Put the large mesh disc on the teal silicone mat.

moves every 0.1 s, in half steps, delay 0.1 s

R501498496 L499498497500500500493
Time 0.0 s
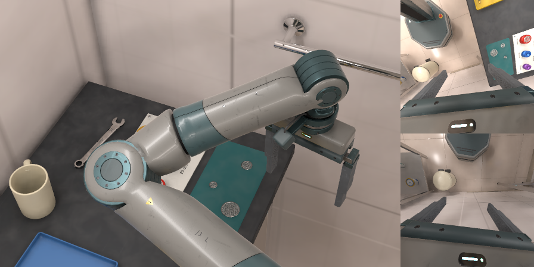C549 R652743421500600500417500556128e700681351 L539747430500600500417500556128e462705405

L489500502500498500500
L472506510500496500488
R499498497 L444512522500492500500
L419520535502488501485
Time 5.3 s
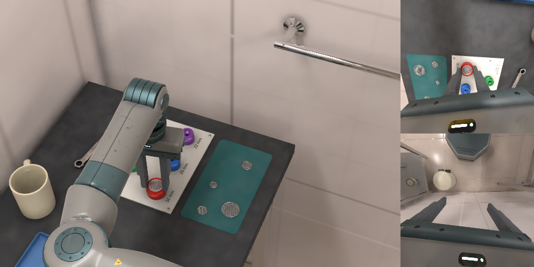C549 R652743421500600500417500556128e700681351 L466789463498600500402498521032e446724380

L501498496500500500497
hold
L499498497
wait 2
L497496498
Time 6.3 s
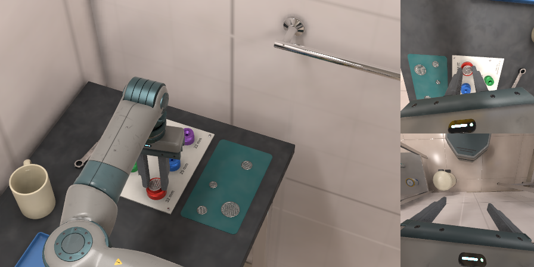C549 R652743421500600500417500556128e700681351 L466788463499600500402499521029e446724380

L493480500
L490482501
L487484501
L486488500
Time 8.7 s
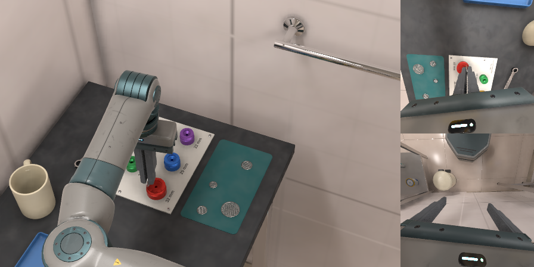C549 R652743421500600500417500556128e701681351 L462785464498600500402498521001e446724380

L504490498501500503500
L509480497
L527470499502500508500
L552464499504500512500
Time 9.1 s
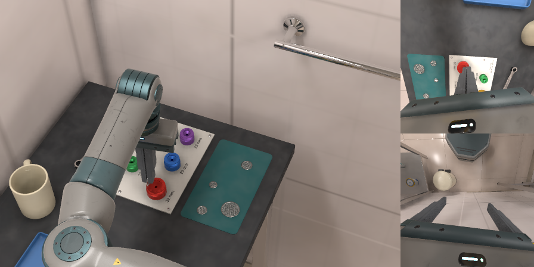C549 R652743421500600500417500556128e701681351 L463783464497600501402497521001e446723380

L581468502503500517500
L605478501504500519500
L619490503504500522500
L626502503506500523500
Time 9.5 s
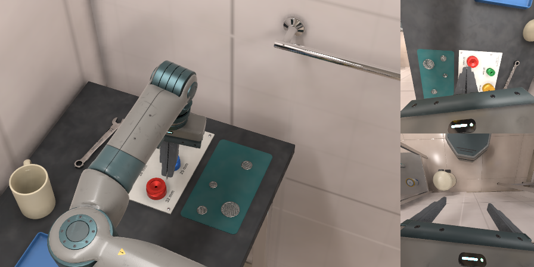C549 R652743421500600500417500556128e701681351 L475779464488599502403488520001e448721384

L627514501506500523500
L623524501504500522500
L607536499504500519500
L585542499503500517500
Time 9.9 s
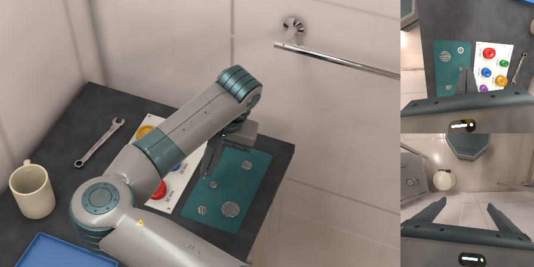C549 R652743421500600500417500556128e700681351 L497783465473596505406473520001e457718399

L562544498503502514500
L538540497503502509500
L519530496
L508520498501500503500
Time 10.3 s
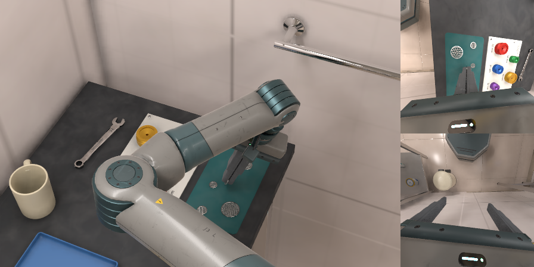C549 R652743421500600500417500556128e700681351 L505790465467594507408466520001e462718406

L504510498
L501504498
hold
hold
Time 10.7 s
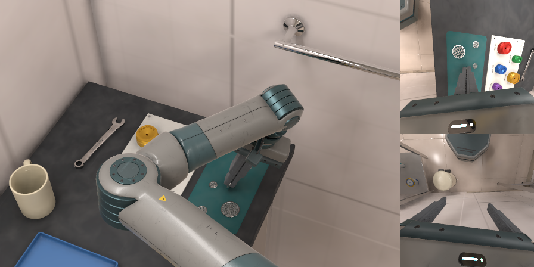C549 R652743421500600500417500556128e700681351 L506791465466594507408465520001e463718407

hold
hold
hold
L498498496
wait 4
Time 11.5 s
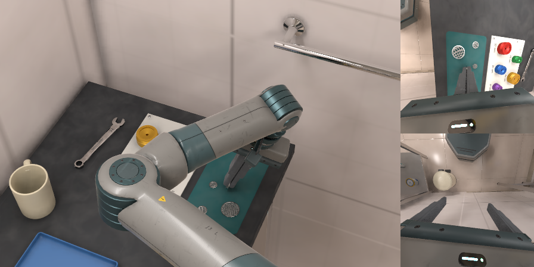C549 R652743421500600500417500556128e700681351 L505792465466594507408466520001e463718407

L501496498500500500515
hold
L502496497
hold
L501498496502500501524
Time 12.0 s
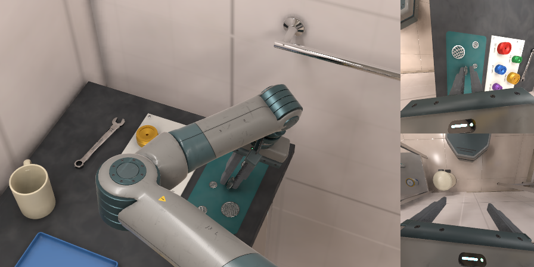C549 R652743421500600500417500556128e700681351 L505791465466594507408466520016e463718407

hold
L499498497
hold
L502498497501500498512
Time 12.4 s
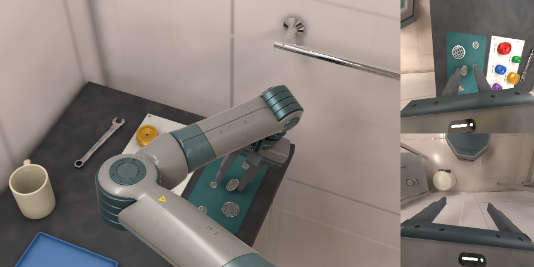C549 R652743421500600500417500556128e700681351 L505792465466594507408465520040e463718407

L505496496
L508492496500500500506
L509482497500500500500
L509460497
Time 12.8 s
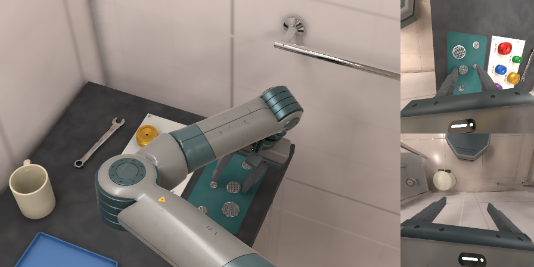C549 R652743421500600500417500556128e700681351 L506791465466594507408465519058e463718407

L505432496
L502404497
L501384496
L499386497
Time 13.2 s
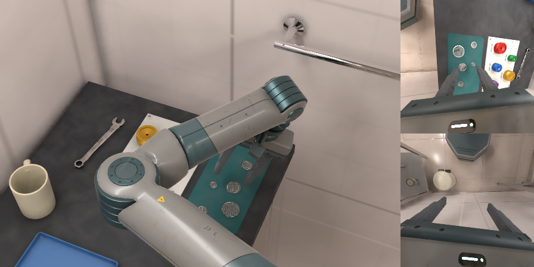C549 R652743421500600500417500556128e700681351 L507781465466594507408466519058e463716407

L501404498
L501434498
L501462498
hold
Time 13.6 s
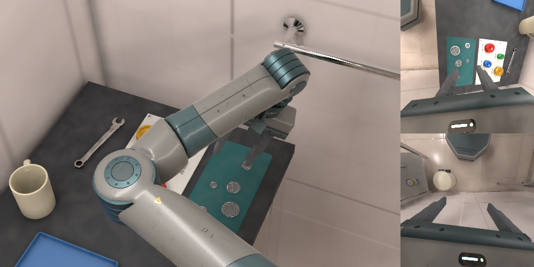C549 R652743421500600500417500556128e700681351 L507766465467594507408466520058e463715407

hold
hold
hold
hold
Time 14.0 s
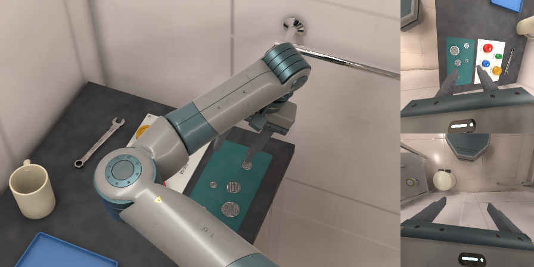C549 R652743421500600500417500556128e700681351 L507765465466594507408466520058e464715408

hold
hold
hold
hold
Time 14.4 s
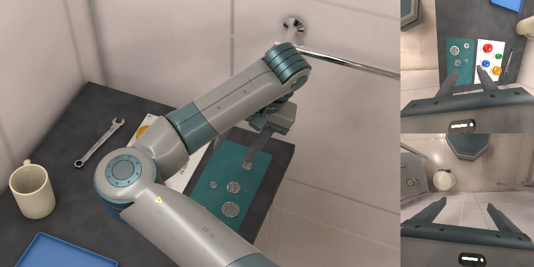C549 R652743421500600500417500556128e700681351 L507765465466594507408466520058e464715408

hold
hold
hold
hold
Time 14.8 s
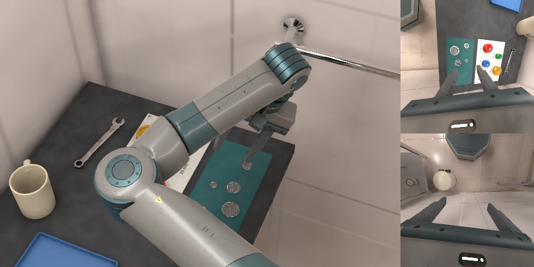C549 R652743421500600500417500556128e700681351 L507765465466594507408466520058e464715408

done
